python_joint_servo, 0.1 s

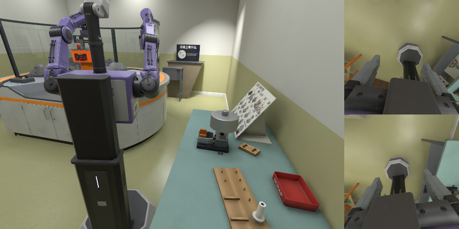R joints 145 -3 17 30 59 -156 79, 541 -169 475, 0 0 -100, 0 -100 0, 94. L joints 155 4 5 47 48 -139 54, 527 260 464, 0 0 -100, 0 -100 0, 94. Torso joints 724. Base. Camera -789 -376 507, 92 1 -40, 2 -100 2
right.servo_j([2.538, -0.045, 0.292, 0.523, 1.025, -2.722, 1.373])
right.gripper.move(0.094)
left.servo_j([2.709, 0.063, 0.084, 0.822, 0.830, -2.422, 0.946])
left.gripper.move(0.094)
torso.move(0.724)
base.move(0.000, 0.000, 0.000)

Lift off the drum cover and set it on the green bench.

right.servo_j([2.542, -0.042, 0.290, 0.531, 1.016, -2.711, 1.361])
left.servo_j([2.703, 0.061, 0.085, 0.815, 0.832, -2.425, 0.949])
base.move(0.005, 0.000, -0.058)
